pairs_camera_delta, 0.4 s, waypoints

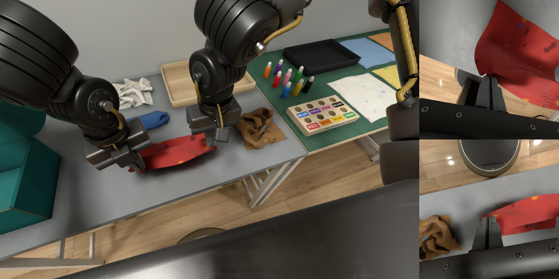R 4 5 458, -4 60 80, -94 25 -24, 2. L -171 62 421, 6 57 82, 86 -45 25, 2. Base. Head -14 55. Camera 515, 0 -57 -82

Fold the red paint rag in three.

R: position x=+4 y=+21 z=+8 rotation rx=+0.2 ry=+0.0 rz=+0.0 grip=+1 | L: position x=+5 y=+20 z=+8 rotation rx=+0.0 ry=-0.1 rz=+0.1 grip=+3 | base forward=+0 left=+0 turn_left=+0.0
